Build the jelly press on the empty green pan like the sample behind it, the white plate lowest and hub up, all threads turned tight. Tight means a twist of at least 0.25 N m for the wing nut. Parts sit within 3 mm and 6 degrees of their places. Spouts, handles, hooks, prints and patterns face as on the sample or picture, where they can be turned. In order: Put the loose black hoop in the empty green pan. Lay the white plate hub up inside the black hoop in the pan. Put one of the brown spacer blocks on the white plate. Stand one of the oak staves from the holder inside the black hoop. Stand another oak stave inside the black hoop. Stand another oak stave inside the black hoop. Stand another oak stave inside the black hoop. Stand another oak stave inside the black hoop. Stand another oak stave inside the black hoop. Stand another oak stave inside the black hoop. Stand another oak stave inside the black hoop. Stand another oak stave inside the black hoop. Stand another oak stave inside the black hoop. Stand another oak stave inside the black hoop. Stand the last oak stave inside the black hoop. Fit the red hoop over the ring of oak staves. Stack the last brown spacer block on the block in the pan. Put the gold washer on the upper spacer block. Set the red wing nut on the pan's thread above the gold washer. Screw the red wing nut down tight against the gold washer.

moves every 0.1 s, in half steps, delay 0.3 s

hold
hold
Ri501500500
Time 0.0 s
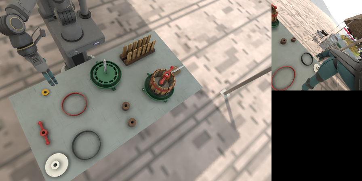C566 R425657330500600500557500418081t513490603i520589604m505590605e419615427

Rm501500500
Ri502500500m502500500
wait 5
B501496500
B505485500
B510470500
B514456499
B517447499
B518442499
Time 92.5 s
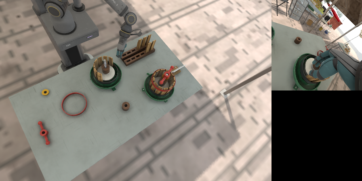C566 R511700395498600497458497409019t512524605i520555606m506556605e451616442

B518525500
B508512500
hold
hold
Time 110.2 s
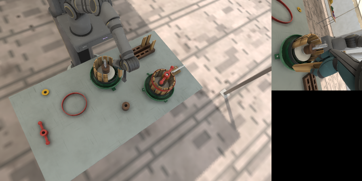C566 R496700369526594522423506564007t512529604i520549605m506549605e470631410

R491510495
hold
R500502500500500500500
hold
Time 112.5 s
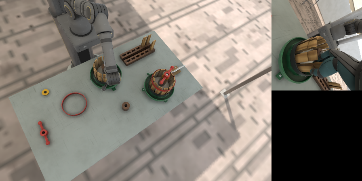C566 R488716365526595517444500583009t512527605i520549606m506549606e470638404

R500496500t500498500i500503500m500503500
R500484500t500496500i500504500m500504500
R500466500t500499500i500502500m500502500
R498442499t501496500i500504500m500504500
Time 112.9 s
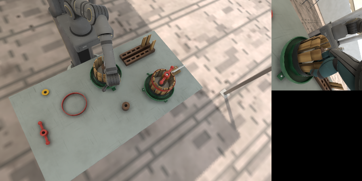C566 R488718365526595517444500583013t512526605i520552606m506552606e470638403

R502424501500494500500
R519424510496470500500
R542438522490442502500
R567462540486416502500
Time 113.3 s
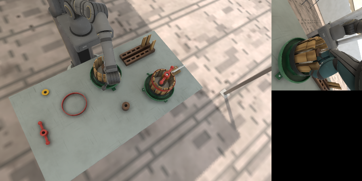C566 R488710365526595517444501583021t513523605i520556606m506556606e469635405

R580482554484404501500
R582498568485398499500
R578508579486396497500
R569512588488396498500
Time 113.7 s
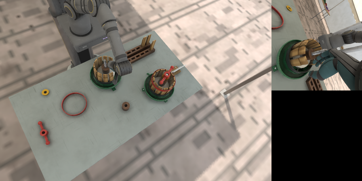C566 R497702370518596520416505554023t513521605i520557606m506557606e474631413

R561514595489396499500
R551514601489396499500
R543514606489396499500
R537514610490396497500
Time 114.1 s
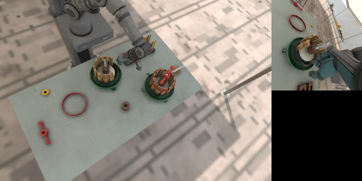C566 R509703384507598520400508496023t513521605i520557606m506557606e478625427

R534512612490398497500
R529510612490398497500
R526510613490398497500
R526510613491396495500
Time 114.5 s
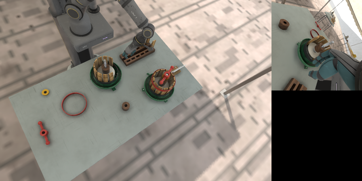C566 R516706405496599514425507434023t513521605i520557606m506557606e474618441

R529512612492396494500
R534512611493396492500
R541516607494398490500
R549520600497398489500
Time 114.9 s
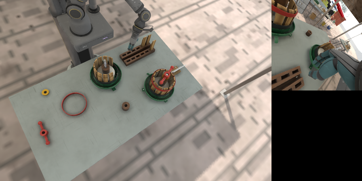C566 R520708421493600506469504405023t513521605i520557606m506557606e466613450

R554526591498400490500
R554534574500412491500
R550540556501430494500
R547546540503458495500
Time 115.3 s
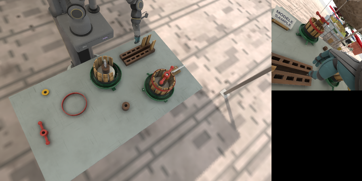C566 R528711439497600500528501404023t513521605i520557606m506557606e462611455

R545548530
R544550528
R543550525t500505500i500496500m500496500
R536544521t500507500i500494500m500494500
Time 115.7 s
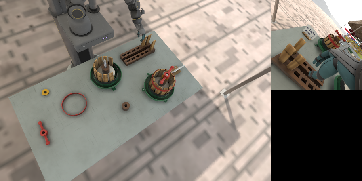C566 R537720448500600500557500418023t513521605i520557606m506557606e467614458

R529536518i500494500m500494500
R517522511t500506500i500494500m500494500
Rt500505500i500494500m500494500
Rt500501500
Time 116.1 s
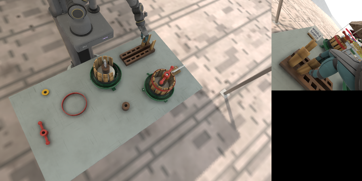C566 R543726452500600500557500418013t513527605i520552606m506552606e475620461

Rt500507498i499497499m499497498
Rt501513495i499495497m499496496
Rt502518493i499494497m499494496
Ri499493497
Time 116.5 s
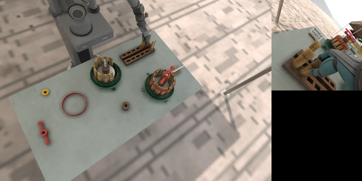C566 R544728453500600500557500418009t513527605i520548606m506548606e476622462

Ri498492497m500492497
R498498495
Ri498491497
hold
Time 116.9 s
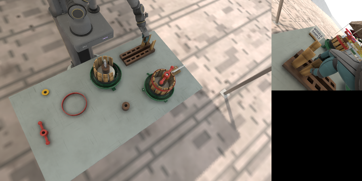C566 R544728453500600500557500418007t513530604i520549606m505549605e476622462

hold
hold
R500484500
R499466497
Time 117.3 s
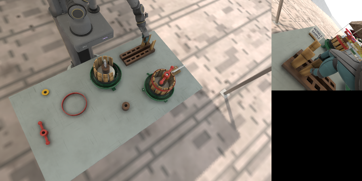C566 R544728452500600500557500418007t513529604i520549606m506549605e476622462

R497440496500504500500
R493422487500514500500
R478418464500540500500
R460426434500568500500
R442440408500592500500
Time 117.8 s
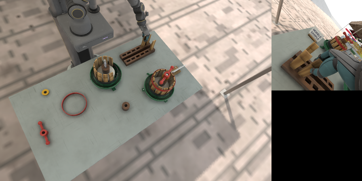C566 R544722452500600500556500417007t513529604i520549606m506549605e472618460

R433450395500602500500
R428458388500606500500
R427464385500608500500
R426470382500608500500
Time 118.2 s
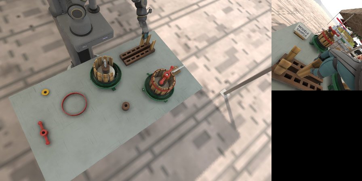C566 R538710442501600500521500402007t513529604i520549606m506549605e468614456

R425472380500610500500
R425476380502608501500
R425476381502608501500
R425478381500606500500
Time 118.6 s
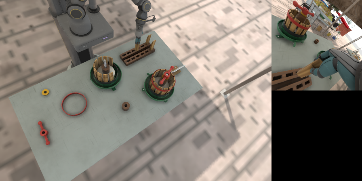C566 R526704423501600500461500408007t513529604i520549606m506549605e468614451

R425478381500606500500
R425482380499606502500
R425484381502606501500
R426490382501602503500
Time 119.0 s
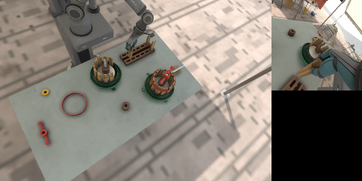C566 R514700403501600500414501449007t513529604i520549606m506549605e470615443

R430496389502598501500
R442506408499580502500
R457516432500562500500
R475518462500536500500
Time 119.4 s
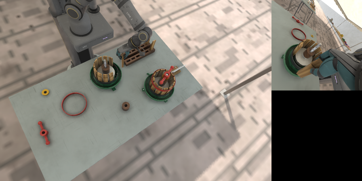C566 R501698383500600500400500508007t513529604i520549606m506549605e474621431

R489516483500518500500
hold
hold
R498500499
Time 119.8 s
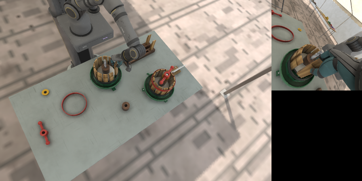C566 R494700373500600500409500541007t513529604i520549606m506549605e476626423

R498500499
hold
hold
hold
hold
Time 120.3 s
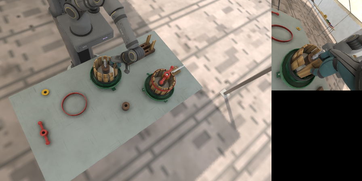C566 R494701372500600500409500542007t513529604i520549606m506549605e476626423

R499500502
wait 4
R498510495500502504500
R499524493500502509500
R499546493
R497558496
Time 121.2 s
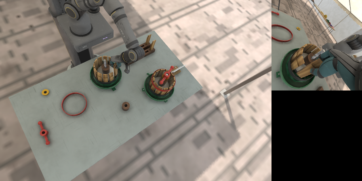C566 R494701373500600500409500542007t513529604i520549606m506549605e476627423

R498560499
R498550499t503515495
R498532499
hold
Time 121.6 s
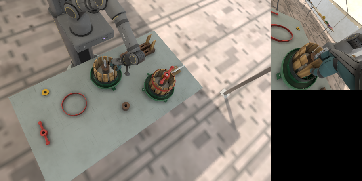C566 R494709372496600500410496543007t513529604i520549606m506549605e479631421

hold
hold
hold
R500510500t501508498i499496499m499496499
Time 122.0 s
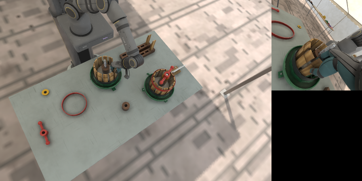C566 R494714372496600500410496543007t514529604i520549606m506549605e480633420

R500522500t499500500i500499500m500499500
R498522499t500499500i500501500m500501500
R499514497t500499500i500502500m500502500
Rt500499500i500503500m500503500
R500496500t500498500i500503500m500503500
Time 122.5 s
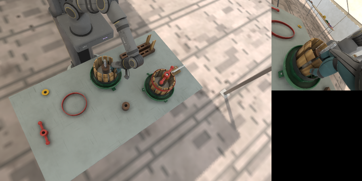C566 R494716372496600500410496543009t513528605i520549606m506549606e481634420

R498482499t500496499i500505499m500505499
R498466499t500499499i500501499m500501499
R500442500t500496500i500504500m500504500
R503426506500492500500
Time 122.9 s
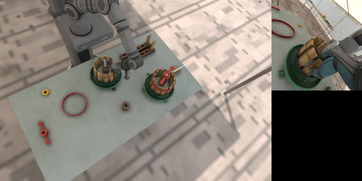C566 R494717372496600500410496543015t513525605i520553606m506553606e481634420

R522430527500466500500m499503500
R544448555501436498500
R563472578501412498500
R574488591501400498500
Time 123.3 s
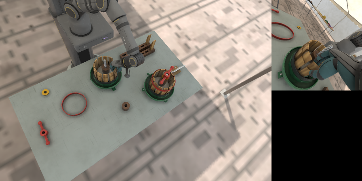C566 R495708372496600500409497541021t513522605i520556606m506556605e479629423

R578500597501396498500
R579506598501394498500
R579508598501394498500
R580510596501394498500
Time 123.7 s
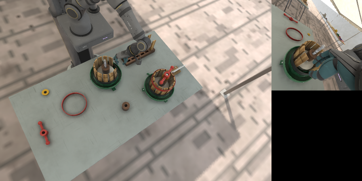C566 R507703387498600498401498485023t513522605i520557606m505557605e477622436

R580512596502394501500
R580514596502394501500
R580516596503396499500
R580516596503396499500
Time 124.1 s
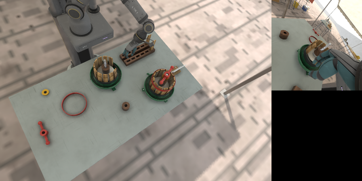C566 R519704401500600498423498436023t513522605i520557606m505557605e474618446

R581518595503396499500
R581520595503394499500
R580526592503394499500
R578530588501396498500
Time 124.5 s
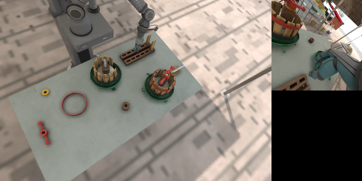C566 R532707418500600499473499404023t513522605i520557606m505557605e472616452

R571538576500410500500
R561542561500428500500
R554546544502454501500e535530502
R548550534503478499500e541538504
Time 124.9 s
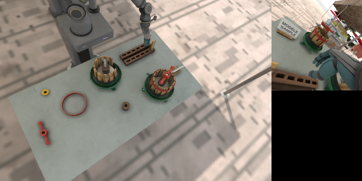C566 R547712435500600499540500408023t513522605i520557606m505557605e472617455

R544552528
R542552527t500504500i500496500m500498500
R537546524t500506500i500494500m500495500
R531536519t500506500i500494500
